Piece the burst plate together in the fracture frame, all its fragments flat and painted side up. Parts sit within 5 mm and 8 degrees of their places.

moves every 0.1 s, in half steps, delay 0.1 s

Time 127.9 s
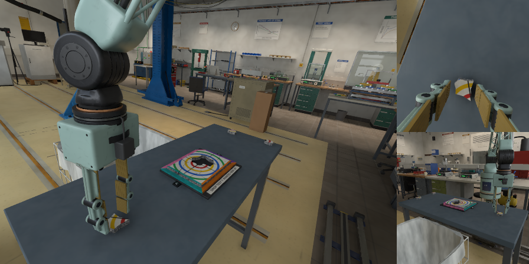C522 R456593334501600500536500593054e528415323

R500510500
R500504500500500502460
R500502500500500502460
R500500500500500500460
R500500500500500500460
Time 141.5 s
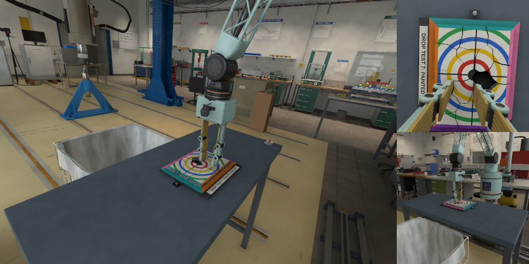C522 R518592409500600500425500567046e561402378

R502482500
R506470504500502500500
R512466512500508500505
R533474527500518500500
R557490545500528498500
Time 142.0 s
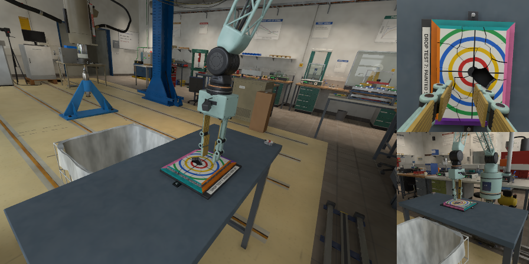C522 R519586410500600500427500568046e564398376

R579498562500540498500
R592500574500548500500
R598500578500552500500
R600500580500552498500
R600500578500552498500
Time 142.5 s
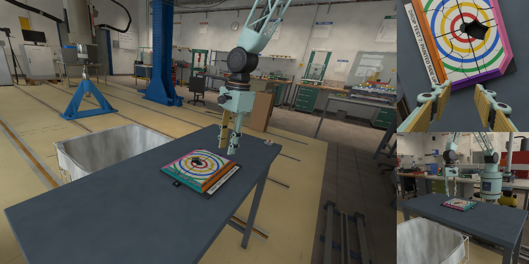C522 R540585427499600500458500591051e578395389

R600500580502552498500
R600502580502552496500
R600502580502552496500
R600500580502550496500
R600500580502550496500
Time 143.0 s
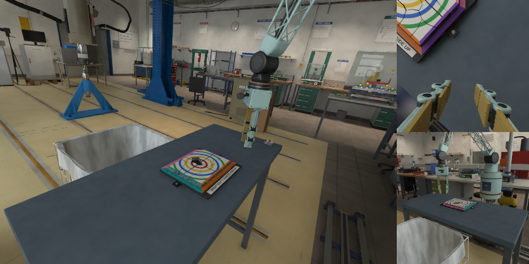C522 R566585448499600499506501600051e597395404

R598502578502552496500
R600502580502552496500
R600504580502552498500
R596510578504550498500
R584514566504542496500
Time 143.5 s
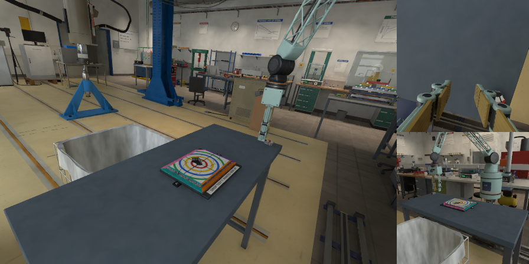C522 R593585470499600498552502585051e616398417

R567516554502534496500
R543512535502522496500
R520508520504512496500
R506502504
hold
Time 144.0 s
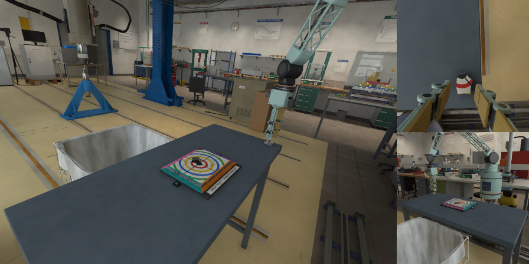C522 R609588482499600499574501568051e627403424

hold
hold
R498506500500498500500
R500514500500496500500
R500520502
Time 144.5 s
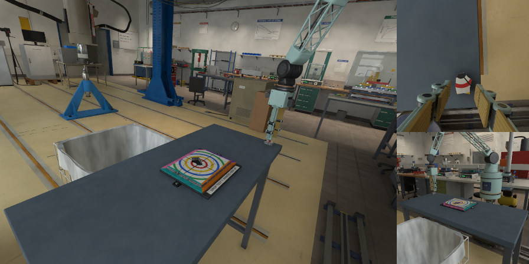C522 R609589482500600500573500568051e626403424

R500522500500498500500
R500520500
R500516500
R500510500
R500506500500500500460
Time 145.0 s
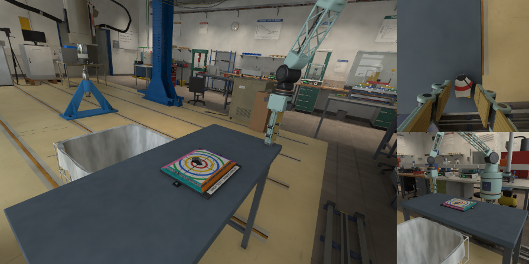C522 R609594482500600500572500569051e625407427

R500502500500500500460
R500502500500500500460
R500500500
R500500500500500500460
hold
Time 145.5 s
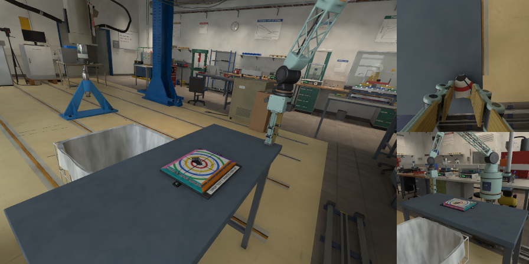C522 R609595482500600500572500569036e625407427

R500498500
R500492500
R500482500
R500464500
R496452498500498500500
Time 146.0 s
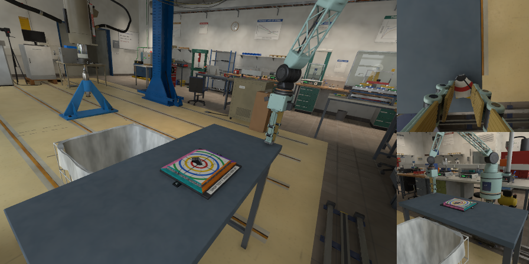C522 R609592482500600500572500569036e625406427

R484456488500488500500
R465474477500476500500
R437490461500458500500
R415496444498442500500
R400500434498432500500
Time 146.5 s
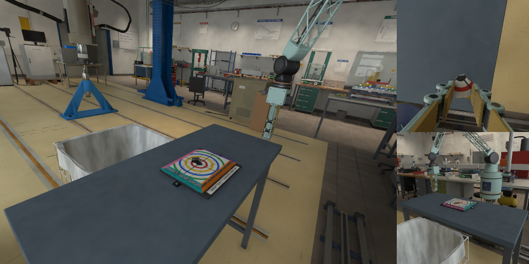C522 R599585476500600500553500585036e622399420

R394500430498428500500
R394498430498428502500
R392498430498428502500
R394498430498426504500
R392500430498426502500
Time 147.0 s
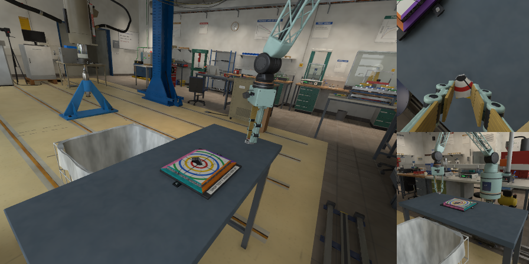C522 R571585457502600501488499599036e601397408

R392500430498426502500
R392500430496428502500
R392498430496428504500
R392498430498426504500
R392498430498426504500
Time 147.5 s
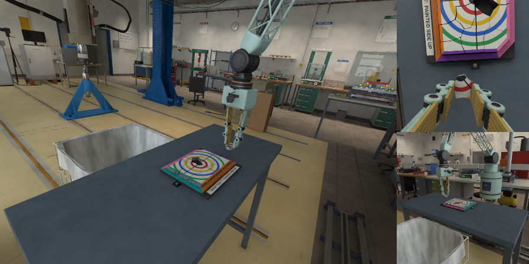C522 R542585438501600501427501569036e582398395

R392500430498428504500
R394504430496428502500
R396506432498428502500
R409508442498438504500
R427508454498450504500
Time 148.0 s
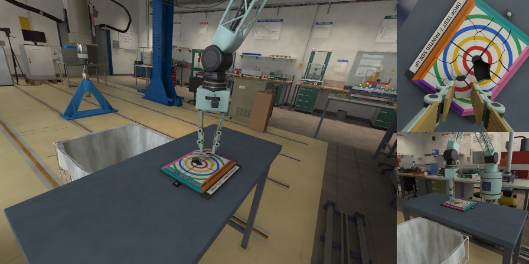C522 R514586420502600501400502507036e564401381

R453506471498470504500
R478504485498486504500
R494500496498494504500
hold
hold
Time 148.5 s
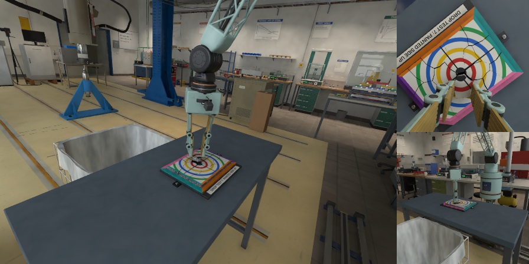C522 R505587414500600500401500486036e558404376

hold
R500502500
R500504500500502500500
R500506500
R500506500
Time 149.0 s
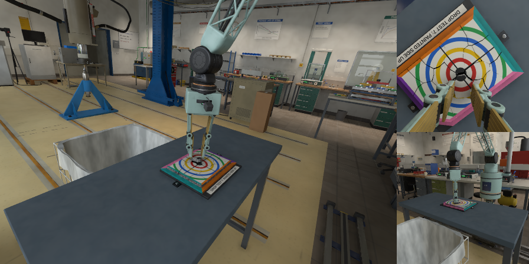C522 R505588414500600500401500487036e558404376

R500508500
R500510500
R500512500
R500512498
R502508498
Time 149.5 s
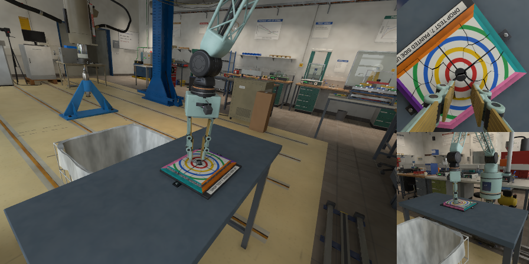C522 R505591414500600500401500487036e557406377

R502506500500500500510
R500502500500500500505
hold
hold
hold
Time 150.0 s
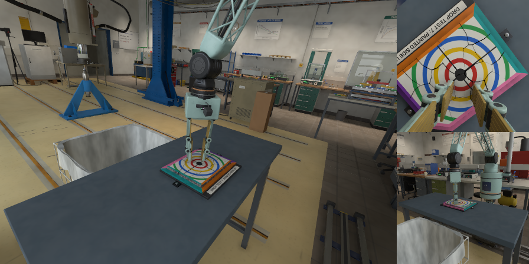C522 R505592413500600500401500487041e556407378

hold
R502482500
R502456500
R504414496
R506390494500500500540
R510410490500500498540
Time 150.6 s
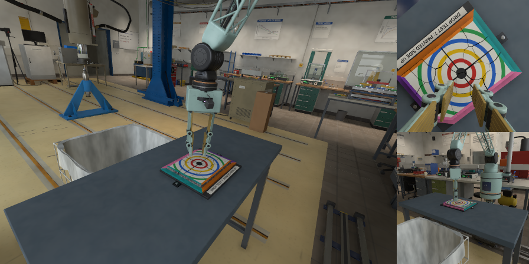C522 R505582413499600500401499487041e560400375

R512450488498500498540
R506484492498500498540
R504496498498500498540
R500500500498500498540
R498502500500500498540
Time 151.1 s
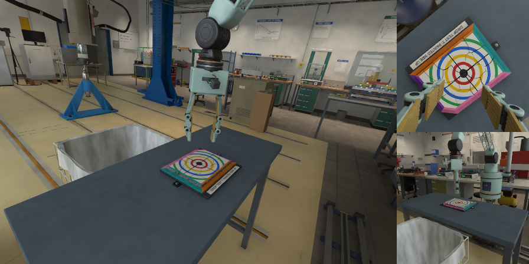C522 R508569411500600500401500487087e567391370

R500500500500500500539
hold
hold
hold
hold
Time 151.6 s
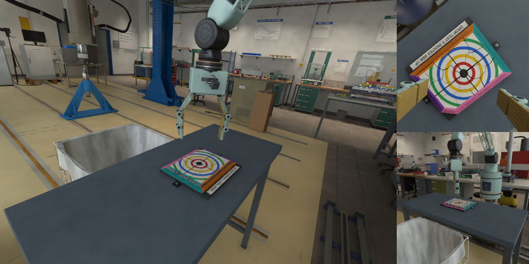C522 R508569411500600500401500487140e567391370

hold
hold
hold
hold
hold
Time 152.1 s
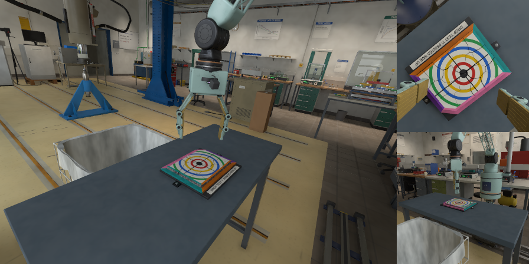C522 R508569411500600500401500487140e567391370

hold
hold
hold
hold
hold
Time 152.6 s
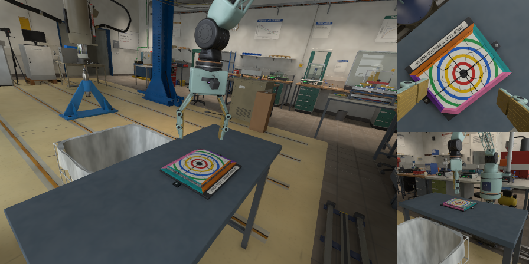C522 R508569411500600500401500487140e567391370

done
